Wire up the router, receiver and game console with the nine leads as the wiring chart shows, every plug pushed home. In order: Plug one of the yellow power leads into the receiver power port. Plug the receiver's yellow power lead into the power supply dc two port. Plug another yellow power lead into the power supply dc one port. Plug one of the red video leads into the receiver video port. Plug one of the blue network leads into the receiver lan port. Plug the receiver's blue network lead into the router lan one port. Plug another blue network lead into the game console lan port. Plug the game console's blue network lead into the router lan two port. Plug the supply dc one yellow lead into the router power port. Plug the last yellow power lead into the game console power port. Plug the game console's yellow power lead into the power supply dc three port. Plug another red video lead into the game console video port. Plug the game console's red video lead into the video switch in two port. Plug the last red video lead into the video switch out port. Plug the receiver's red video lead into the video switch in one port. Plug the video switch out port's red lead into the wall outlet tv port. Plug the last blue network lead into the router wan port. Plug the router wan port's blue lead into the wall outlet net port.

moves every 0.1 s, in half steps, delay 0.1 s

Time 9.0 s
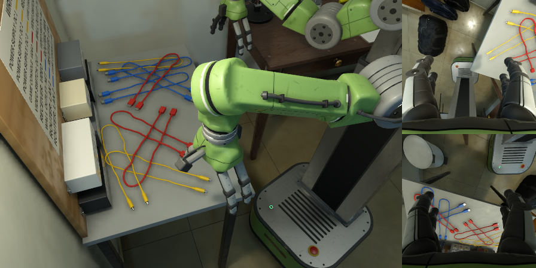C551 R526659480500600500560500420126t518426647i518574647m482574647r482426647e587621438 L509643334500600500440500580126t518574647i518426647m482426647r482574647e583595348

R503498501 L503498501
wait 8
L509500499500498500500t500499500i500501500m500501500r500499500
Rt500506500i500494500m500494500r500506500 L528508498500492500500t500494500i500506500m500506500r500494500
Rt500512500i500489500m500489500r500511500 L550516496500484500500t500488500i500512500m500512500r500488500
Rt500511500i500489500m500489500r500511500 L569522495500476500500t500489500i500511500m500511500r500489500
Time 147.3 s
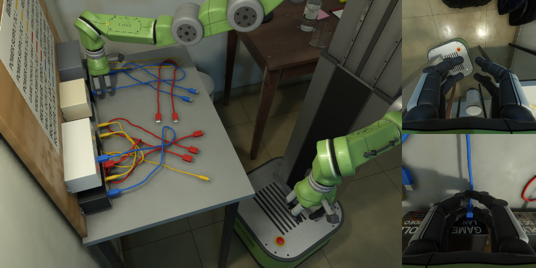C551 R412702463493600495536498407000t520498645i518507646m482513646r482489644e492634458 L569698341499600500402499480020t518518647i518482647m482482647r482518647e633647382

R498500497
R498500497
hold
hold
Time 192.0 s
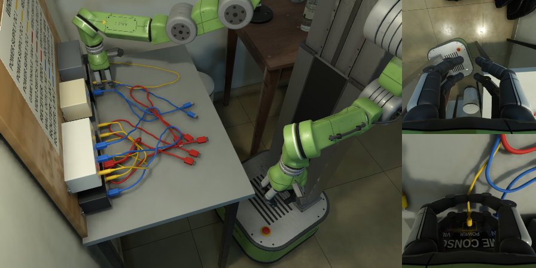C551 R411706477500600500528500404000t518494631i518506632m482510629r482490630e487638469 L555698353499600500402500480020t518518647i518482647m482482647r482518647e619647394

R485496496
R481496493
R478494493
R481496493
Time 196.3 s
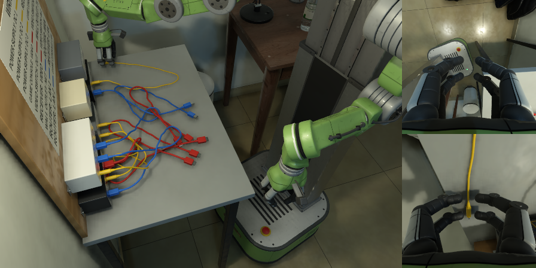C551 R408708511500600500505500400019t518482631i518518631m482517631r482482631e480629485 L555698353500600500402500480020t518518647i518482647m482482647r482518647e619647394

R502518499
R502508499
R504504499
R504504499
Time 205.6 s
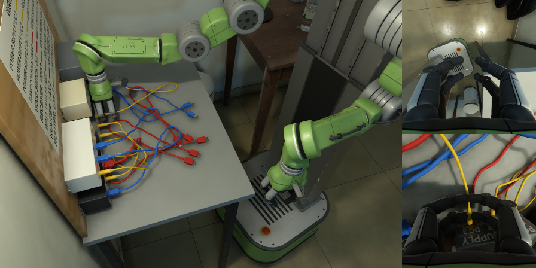C551 R422705434504599485528484405000t518492629i518506629m482510629r482490629e495644455 L555698353499600500402499480020t518518647i518482647m482482647r482518647e619647394

Rt500490502i500513502m500508502r500492502
R502500499t500496501i500507501r500495501
Ri500502500m500501500r500499500
R506494501t500501500i500499500
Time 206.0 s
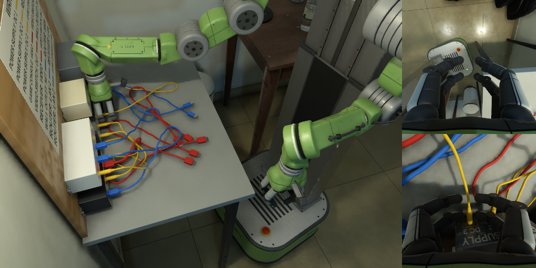C551 R421706434505599485528484405020t518482631i518518631m482518631r482482631e495643455 L555698353500600500402500480020t518518647i518482647m482482647r482518647e619647394

R506488501
R509480503
R526468507
R544456512503500501500
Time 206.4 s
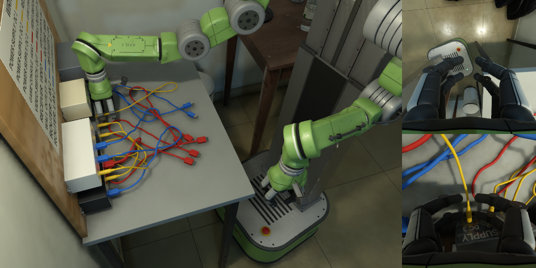C551 R422704434504599485528484405018t518483631i518517631m482518630r482483631e496643455 L555698353500600500402500480020t518518647i518482647m482482647r482518647e619647394

R556444516511500502500
R560438518518500505500
R547444512519500504500
R529460504517500503500
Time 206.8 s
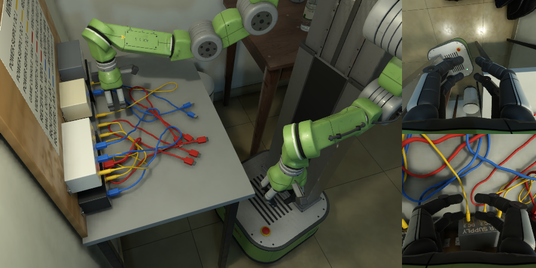C551 R433693438501600492528492404018t518483631i518517631m482518630r482483631e506644456 L555698353500600500402500480020t518518647i518482647m482482647r482518647e619647394

R513478501510500501500
hold
hold
hold
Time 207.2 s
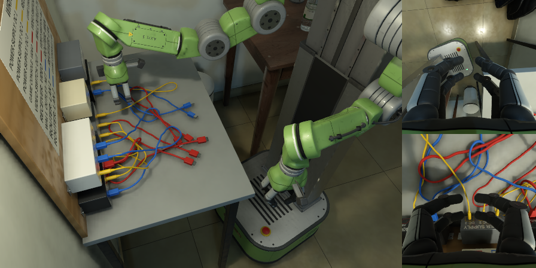C551 R436687439500600500528500404018t518483631i518517631m482518630r482483631e509643455 L555698353500600500402500480020t518518647i518482647m482482647r482518647e619647394

hold
Rt500494506i500506506m500506506r500494506
Rt500478515i500524515m500523515r500477515
Rt500457517i500544517m500543517r500457517
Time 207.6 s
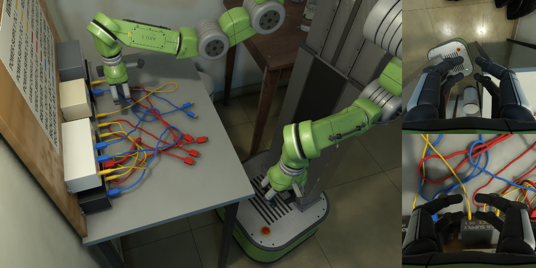C551 R436687439500600500528500404021t518481632i518518632m482519632r482481632e509643455 L555698353500600500402500480020t518518647i518482647m482482647r482518647e619647394

Rt500455509i500548509m500548509r500452509
Rt500467500i500533500r500466500e506492501
Rr500484497
hold
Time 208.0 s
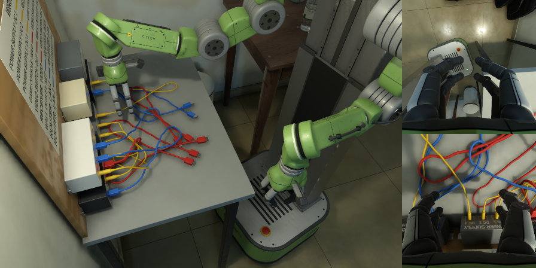C551 R436687439500600500528500404121t518432648i518569648m482569648r482431648e509642455 L555698353500600500402500480020t518518647i518482647m482482647r482518647e619647394

Rm500502499
Rt500505500i500497500m500498499r500503500
R506496498500496500500t500513500i500491500m500492499r500509500
R509494496502494499500t500513500i500488500m500489500r500512500
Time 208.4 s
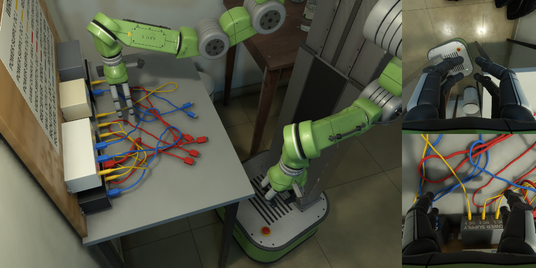C551 R436687439500600500528500404125t518430647i518571647m482571647r482429647e510642455 L555698353500600500402500480020t518518647i518482647m482482647r482518647e619647394

R514490493502490499500t500509500i500489500m500489500r500511500
R519486489501486497500t500505500i500489500m500488500r500511500
R521484488501486497500t500504500i500489500m500489500r500511500
R523486487502484496500t500504500i500489500m500489500r500511500
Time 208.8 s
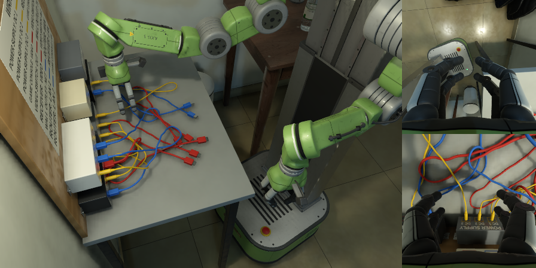C551 R439685437502600500536500407097t518443647i518556647m482556647r482444647e511640454 L555698353500600500402500480020t518518647i518482647m482482647r482518647e619647394

R523486487502482496500t500506500i500489500m500488500r500511500
R523486487502482496500t500507500i500489500m500488500r500511500
R520486487502484496500t500508500i500489500m500488500r500512500
R519486485502484496500t500508500i500488500m500488500r500512500
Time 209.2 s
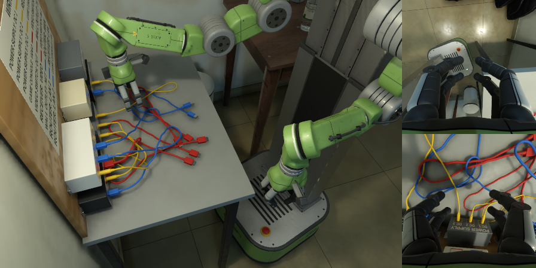C551 R443682434504600502547500412079t518449647i518544647m482544647r482455647e513638454 L555698353500600500402500480020t518518647i518482647m482482647r482518647e619647394

R516484484502484496500t500509500i500488500m500488500r500512500
R516484484502484496500t500509500i500488500m500488500r500512500
R515486483501484497500t500510500i500488500m500488500r500512500
R512486482501484497500t500512500i500494500m500494500r500507500
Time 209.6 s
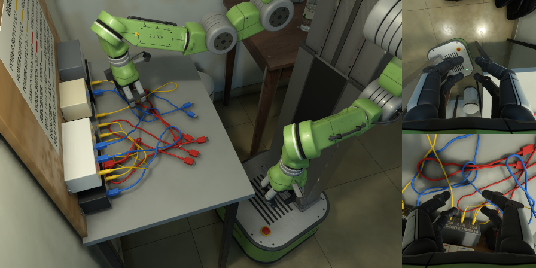C551 R447679431506600505557500418054t518460647i518530647m482530647r482470647e514635452 L555698353500600500402500480020t518518647i518482647m482482647r482518647e619647394

R509484482502484496500t500512500i500494500m500494500r500506500
R507484481502482496500t500513500i500496500r500504500
R506484479503482498500t500505498i500490497m500490497r500510497
R504482478503484498500t500519493i500470487m500470487r500530487
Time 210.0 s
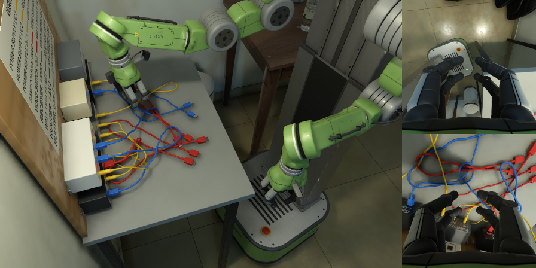C551 R449676426508599507569500427028t518477647i518521647m482521647r482479647e513630450 L555698353500600500402500480020t518518647i518482647m482482647r482518647e619647394

R503482476502484496500t500503499i500496499m500496499r500504499
R501482476503484498500t500514496i500485494m500486494r500514494
R501484476502484499500t500493504i500516506m500514505r500486505
R501482476502484499500m500513504r500487504
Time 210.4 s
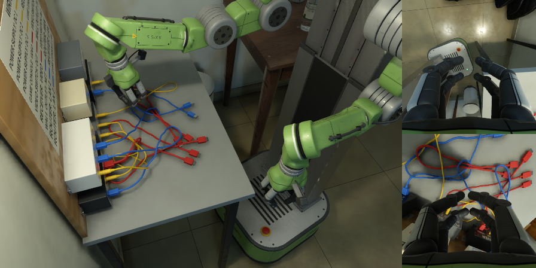C551 R449673421509599511577500436000t518489643i518504641m482506642r482494642e511626447 L555698353500600500402500480020t518518647i518482647m482482647r482518647e619647394

R503484476503482498500i500515505
R506484477503482498500
R514488481503484498500
R522494486503484498500
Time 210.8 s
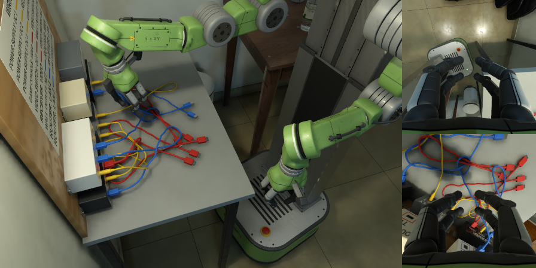C551 R450669416509599514585500447023t518480647i518519647m482520646r482480646e511622444 L555698353500600500402500480020t518518647i518482647m482482647r482518647e619647394

R536510493503484498500
R550526500502484499500
R560544508502484499500
R567558511503486498500
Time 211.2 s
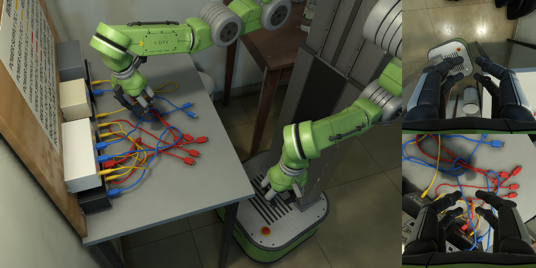C551 R458673415508598517591500457024t518480647i518520647m482520646r482480646e519626446 L555698352500600500402500480020t518518647i518482647m482482647r482518647e619647394

R565564512502492499500
R562562510502496499500
R546548508
R530532506
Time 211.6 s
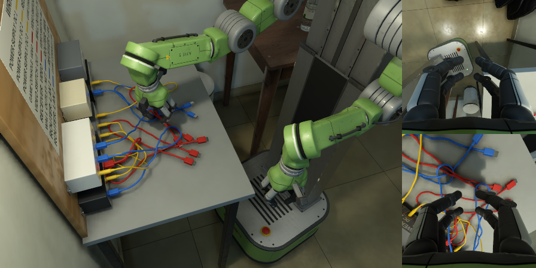C551 R472686417507598520593501463024t518480647i518520647m482520646r482480646e529635451 L555698353500600500402500480020t518518647i518482647m482482647r482518647e619647394

R517514503
hold
R501500502
hold
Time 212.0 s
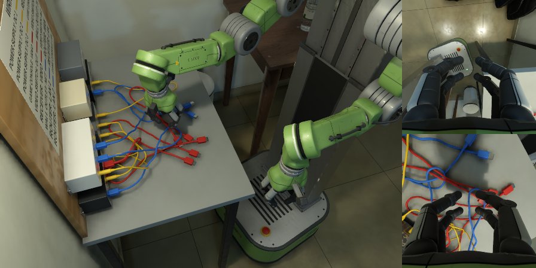C551 R474689417507598520593500463024t518480647i518520647m482520646r482480646e530636452 L555698353500600500402500480020t518518647i518482647m482482647r482518647e619647394

R500500500
R500506500
R501516502
R501528502
R500534500
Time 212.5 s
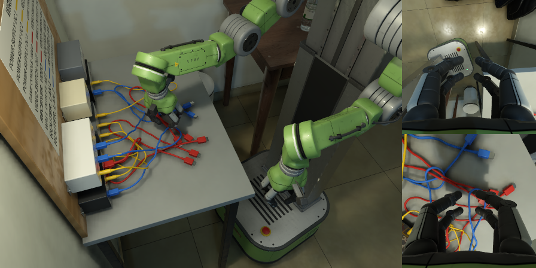C551 R474691417508598520593500463024t518480647i518520647m482520646r482480646e530637452 L555698353499600500402500480020t518518647i518482647m482482647r482518647e619647394

R500532500
R503528501
R501520502498498501500
R500512500
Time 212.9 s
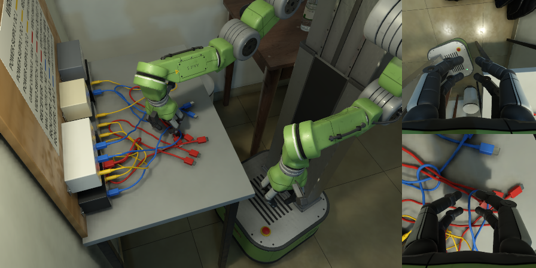C551 R474699417508598520593500463024t518480647i518520647m482520646r482480646e530642452 L555698353500600500402500480020t518518647i518482647m482482647r482518647e619647394

hold
hold
hold
Rt500506499i500495500m500496500r500504500
hold
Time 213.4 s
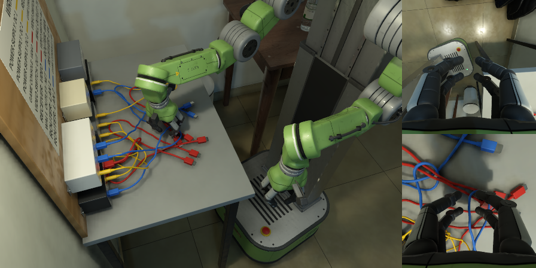C551 R474700417507598519593500463024t518480647i518520647m482520646r482480646e530642452 L555698353500600500402500480020t518518647i518482647m482482647r482518647e619647394

Rt500506500i500495500m500496500r500504500
Rt500504500i500495500m500496500r500504500
Rt500504500i500495500m500496500r500504500
Rt500505500i500495500m500496500r500504500
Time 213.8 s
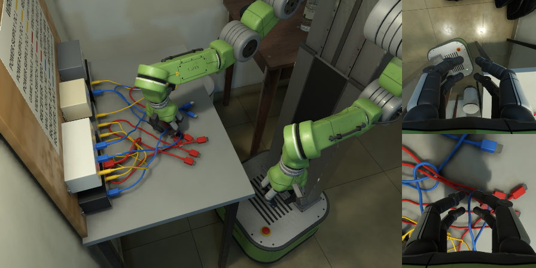C551 R474700417507598519593500463010t518487646i518513647m482515646r482485646e530642452 L555698353499600500402500480020t518518647i518482647m482482647r482518647e619647394

Rt500505500i500495500m500496500r500504500
Rt500505500i500495500m500496500r500504500
Rt500505500i500495500m500496500r500505500
Ri500496500m500496500r500505500
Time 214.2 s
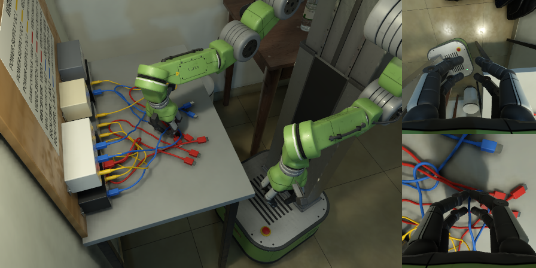C551 R474700417507598519593500463000t518493647i518508647m482510646r482490646e530642452 L555698353500600500402500480020t518518647i518482647m482482647r482518647e619647394

R503496501m500496500r500505500
R505488497t500505499i500493499m500495500r500505500
R511480491500504500500i500492499m500495500r500506500
R517474482500512500500t500505499m500493499r500507499
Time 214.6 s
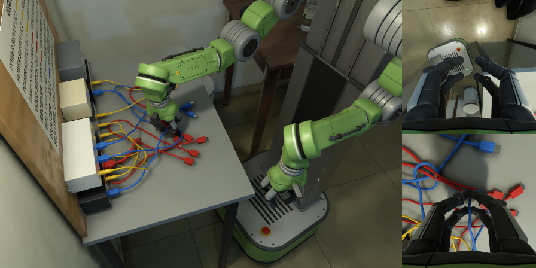C551 R475698417507598519593500463000t518495648i518507648m482508648r482493648e531642452 L555698353500600500402500480020t518518647i518482647m482482647r482518647e619647394

R524476472500520500500i500493498m500492499
R532480465500526500500t500509496i500486493m500488494r500512494
R537484461499530498500t500523487i500466479m500468481r500532480
R537486458499530498500t500536473i500450457m500452459r500548458
